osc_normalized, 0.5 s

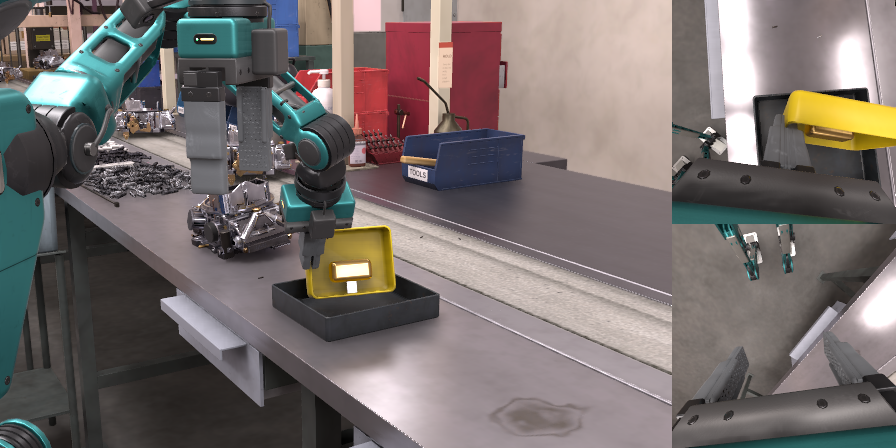R 343 54 308, 0 0 -100, 0 100 0, 94. L 263 535 86, -24 41 -88, 86 50 0, 2. Camera 609 -613 437, -25 94 -24, 97 26 -1

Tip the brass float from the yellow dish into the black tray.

[0.000, 0.000, 0.000, 0.000, 0.000, 0.000, -1.00, 0.055, -0.088, -0.024, 0.423, 0.247, -0.008, 1.00]
